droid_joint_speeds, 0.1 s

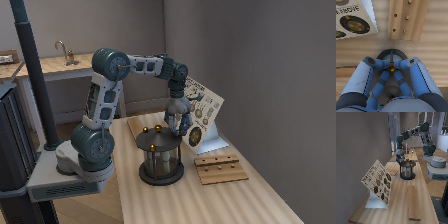R joints 54 -85 16 99 0 65 162, 485 67 196, 1 0 -100, -65 -76 0, 22, tips 0 -20 157, 20 0 157, 0 20 157, -21 0 157. Torso joints 593. Base. Camera 307 -974 785, 12 90 -43, 99 -15 -5

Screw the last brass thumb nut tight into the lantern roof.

[0.00, 0.00, 0.00, 0.00, 0.00, 0.00, 0.00, 0.83, 0.000, 0.000, 0.000, 0.000, 0.000, 0.000, 0.000, 0.000, 0.000, 0.000, 0.000, 0.000, 0.000, 0.000, 0.000, 0.00]
